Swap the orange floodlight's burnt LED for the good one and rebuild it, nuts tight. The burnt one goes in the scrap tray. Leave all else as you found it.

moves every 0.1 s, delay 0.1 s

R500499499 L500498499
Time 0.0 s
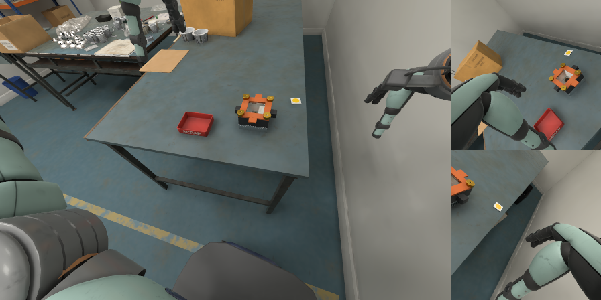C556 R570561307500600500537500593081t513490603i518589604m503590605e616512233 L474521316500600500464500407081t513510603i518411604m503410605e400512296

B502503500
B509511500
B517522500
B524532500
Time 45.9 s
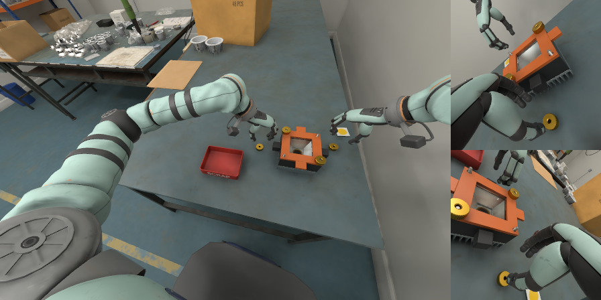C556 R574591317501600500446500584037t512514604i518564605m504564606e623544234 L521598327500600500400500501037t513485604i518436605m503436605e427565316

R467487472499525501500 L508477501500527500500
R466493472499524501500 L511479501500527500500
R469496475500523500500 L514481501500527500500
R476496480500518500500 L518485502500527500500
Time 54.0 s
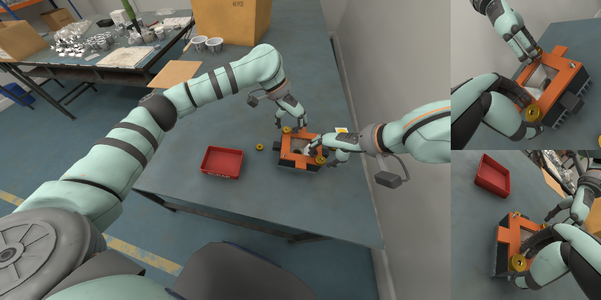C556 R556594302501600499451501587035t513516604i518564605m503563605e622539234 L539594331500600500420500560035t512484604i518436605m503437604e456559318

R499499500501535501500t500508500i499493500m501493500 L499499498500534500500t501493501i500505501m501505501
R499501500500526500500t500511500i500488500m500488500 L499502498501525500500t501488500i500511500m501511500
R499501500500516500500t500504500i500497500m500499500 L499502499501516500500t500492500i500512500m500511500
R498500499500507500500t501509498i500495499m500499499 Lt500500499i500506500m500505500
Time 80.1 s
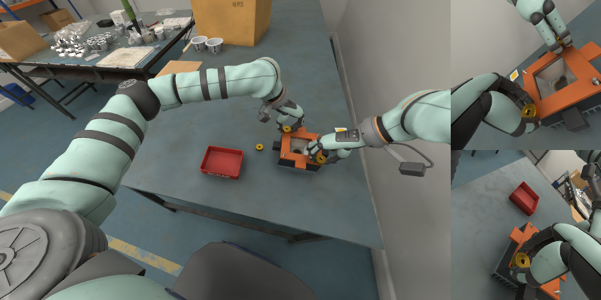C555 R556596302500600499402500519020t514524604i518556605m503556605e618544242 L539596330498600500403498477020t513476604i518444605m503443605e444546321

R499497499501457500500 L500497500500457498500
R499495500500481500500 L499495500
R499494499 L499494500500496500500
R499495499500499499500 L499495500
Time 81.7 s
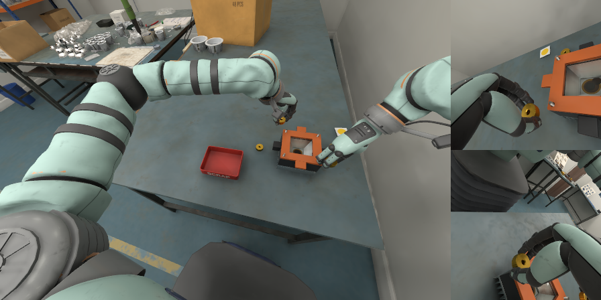C556 R560591293500600500402500478020t512523604i518556605m504556605e621543237 L533591338500600499409499459020t513476604i518444605m503443605e437546320

R508537482499511500500t502515495i499490497m500495498 L490531512500529500500
R504537490499510500500 L494534507500528500500
R501532495500508500500 L496533503501526500500
R500524497500505500500t501514496 L498527500501520500500
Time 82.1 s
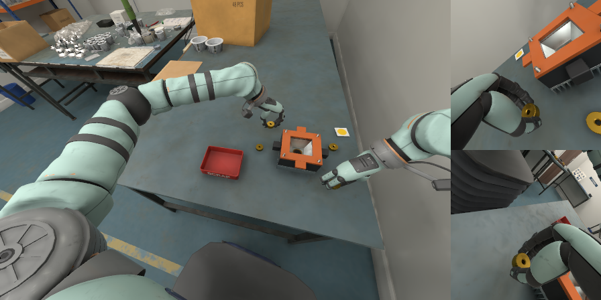C556 R564607286500600500400500494020t513524604i518556605m503556605e624550229 L529606343500600499400500501020t513476604i518444605m503443605e438558319

R499515498 L499519499501511500500
R499508499500501500500t501512497i500491498 L499510499501505500500
Rt501509498i500493498m500496499
L499499499
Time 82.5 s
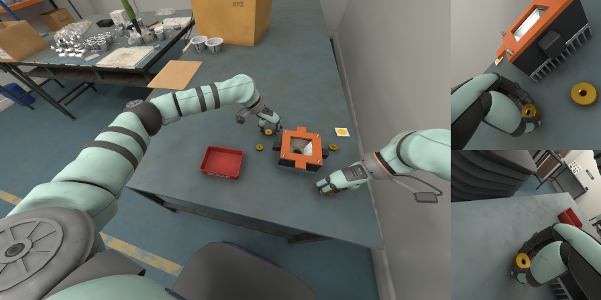C556 R564614286500600499400500497020t513524604i518556605m503556605e624553229 L529614343500600500401500516020t513476604i518444605m503443605e440563318

hold
R500499499 Lt502487496
Rt500505499i500497499m500499499 Lt501494499i499504499m500502500
Rt500499500i500501500m500501500 Lt500501500i500499500m500499500
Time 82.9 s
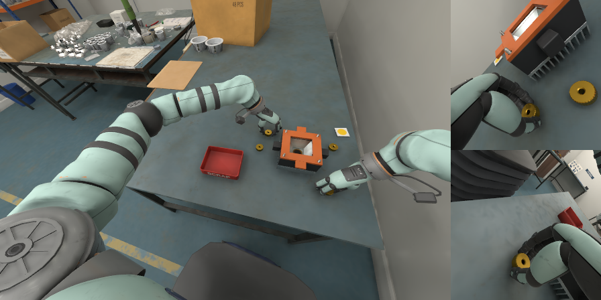C556 R564614286500600499400500497020t513523604i518556605m503556605e624553229 L529614343500600500401500516020t513476604i518444605m503443605e441563319

hold
Rt500498500i500501500m500501500 Lt500501500i500498500m500498500
Rt500497500i500502500m500502500 Lt500502500i500498500m500498500
Rt500499500i499500500m500501500 Lt500499500i500500499m500499500
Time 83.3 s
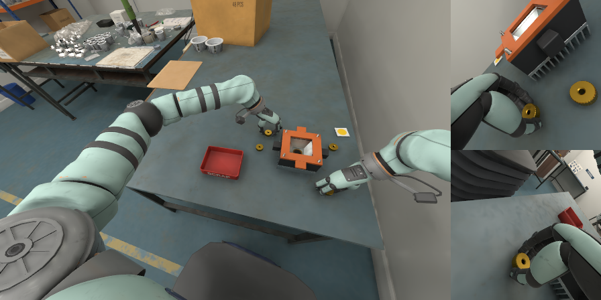C556 R564614286500600499400500497023t512522604i518558605m503558605e624553229 L529614343500600500401500516024t513478604i518442605m503441605e441563319

R499492499500503500500t500493500i500506500m500506500 L499492499499498499500t500506500i500495500m500495500
R499480499499508501500t500489500i500509500m500507500 L499482499498494499500t500508500i500494500m500494500
R500474500498516503500t500492500i500507500 L499477498497487498500t500508500
R500475501497523504500i500503500e505483487 L498478496496479497500i500497500
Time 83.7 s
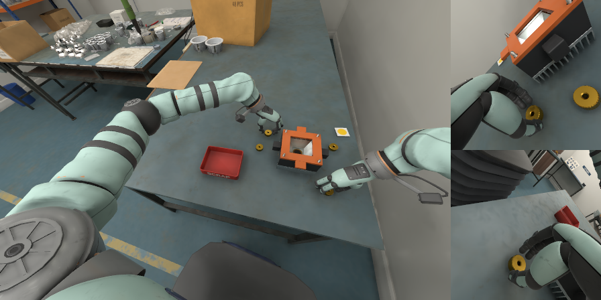C556 R564608286498600498400499506037t512515604i518564605m503564605e625549226 L529609343501600498400501509034t513483604i518437605m503436605e438559319

R501477502497527505500 L498481493495475496500
R501477504496529505500 L498484491494475496500
R501478506496529505500 L497486488494475496500t500501500
R502479508496528505500 L497488486494474496500
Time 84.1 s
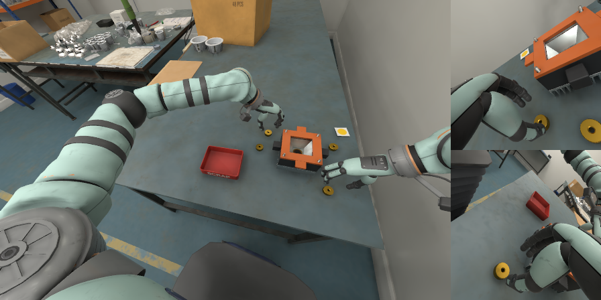C556 R564599287490599495412493547041t512512604i518566605m503566605e627541219 L528602340508599492404506472039t513486604i518435605m503434605e431553319

R503481511496528505500 L497490484494474497500
R503483514497528505500 L497491483494474497500
R503487516497528505500 L497492483494474496500
R504491518496529505500 L497491483494474496500
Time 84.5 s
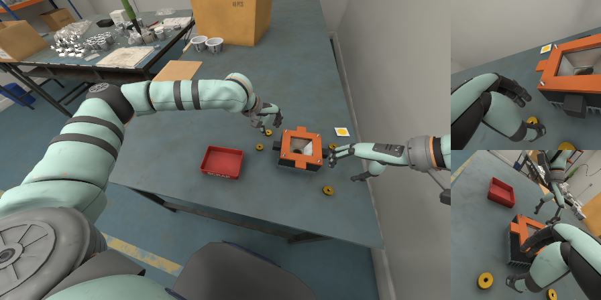C556 R565591293480598496441491580041t512512604i518566605m503566605e627536217 L528598333517598489423506436040t513487604i518435605m503434605e428550319

R504495520496529505500 L497491484494474496500
R504497521496529505500 L498491483494474496500
R504499521496529505500 L498492483494475496500
R504501520497529504500 L497492483494475496500
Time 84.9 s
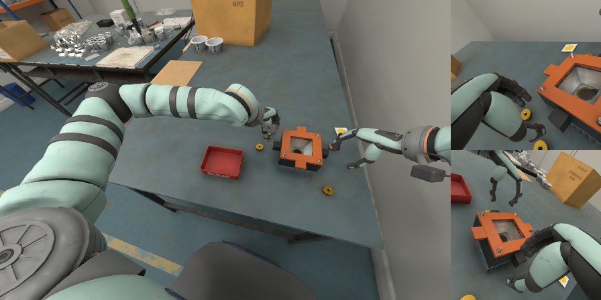C556 R567589303472596500481494598041t512512604i518566605m503566605e626534221 L527594326528595490454504411040t513487604i518435605m503434605e430549319

R504505518497528504500e496503517 L498494488495482497500
R503508514497527504500 L499497494498493499500
R501507509498519503500 L499498498499498500500
R499503504499508501500
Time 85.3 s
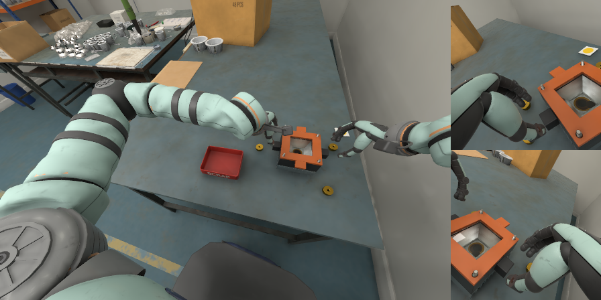C555 R569592311467594508522499598041t512512604i518566605m503566605e625536228 L527593322533594491474500403040t513487604i518435605m503434605e433549320

hold
hold
hold
hold
hold
